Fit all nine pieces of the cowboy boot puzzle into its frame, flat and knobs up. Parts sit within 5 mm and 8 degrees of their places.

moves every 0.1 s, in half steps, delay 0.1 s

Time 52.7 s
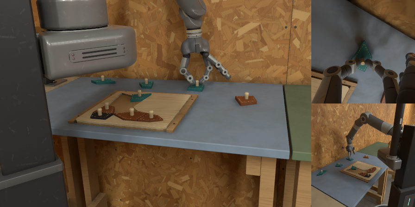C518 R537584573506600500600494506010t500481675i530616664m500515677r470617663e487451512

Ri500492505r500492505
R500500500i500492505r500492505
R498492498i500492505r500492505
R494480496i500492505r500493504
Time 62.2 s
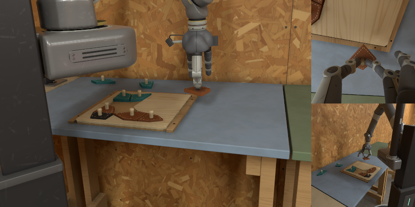C518 R527570515502600506513494599010t500481675i530596675m500514677r470608670e502415470

R369500479498438502500
R369500479498438502500
R369500479500440502500
R373500479500442502500
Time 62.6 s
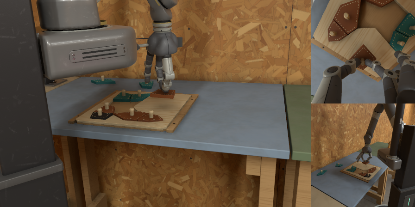C518 R498570510499600505466494594010t500481675i530596675m500514677r470608670e491409471

R386504481498446502500
R404512484498454500500
R438524489500470500500
R470532495500486502500
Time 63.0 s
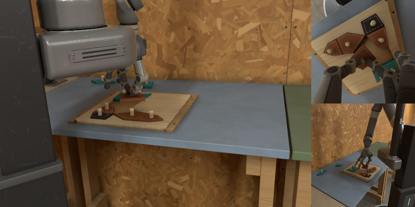C518 R475571506497600504434495575010t500481675i530596675m500514677r470608670e478408476

R490528498
R498518500
hold
hold
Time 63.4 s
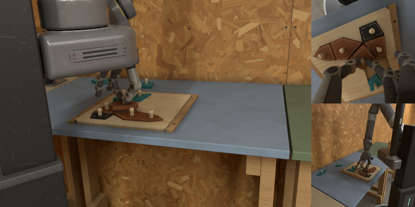C518 R468577505496600503426494567010t500481675i530596675m500514677r470608670e475411483

R502500500
hold
hold
R500502498500498500500
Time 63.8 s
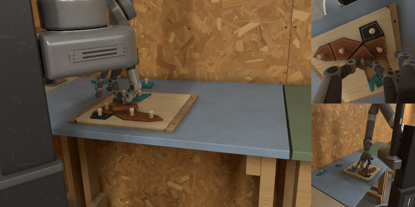C518 R468578505496600504426494567010t500481675i530596675m500514677r470608670e475412483

R500506498500496500500
R500514498
R500518500
R500516500
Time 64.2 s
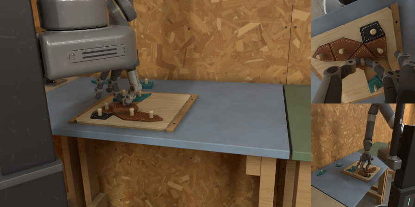C518 R468579505495600503425494566010t500481675i530596675m500514677r470608670e475413485

R500510500
R500506500
R500504500
hold
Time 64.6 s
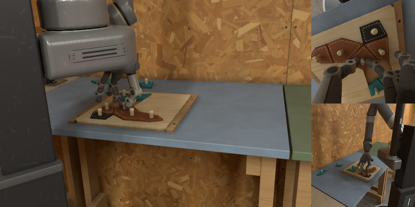C518 R468582505496600503425494566010t500481675i530596675m500514677r470608670e474415488

hold
Rt500505499m500493498
Rt500502499m500498499
Rt500499500m500501500
Rt500498500m500502500
Rt500496500m500503500
Rt500496500m500504500
Ri500504498m500505500r500502499
Ri500514492m500504500r500508494
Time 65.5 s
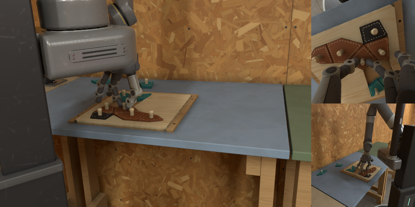C518 R468582505496600503425494566017t500477675i530596675m500518677r470608670e474415488

R500498500t500497500i500517491m500505500r500511492
R500490500t500490501i500520488m500511501r500508494
R500480498i500515489
R502462500i500510492r500505496
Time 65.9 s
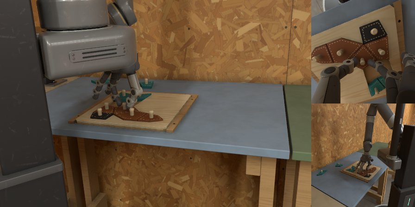C518 R468581505496600503425494566028t500473676i530614666m500525678r470615665e474415487

R502448504t500496500i500506495r500505496
R504458520r500505496
R507478542i500501499m500501500r500505495
R514492578r500505496
